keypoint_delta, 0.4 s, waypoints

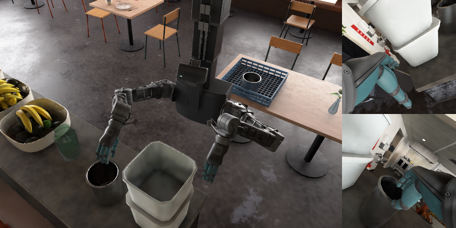R -272 958 730, -14 92 -37, -31 -39 -86, 42, tips 15 19 124, 21 76 126, 4 78 125, -12 77 122. L 179 971 684, 0 100 0, 47 0 88, 96, tips 15 12 123, 21 -106 124, 4 -106 125, -13 -107 122. Base. Camera 2334, 0 69 73, 100 0 0

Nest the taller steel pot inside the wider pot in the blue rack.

R501509501497496492503504509t499505501i500493501m500495501r500495500 L500500500 B500500500
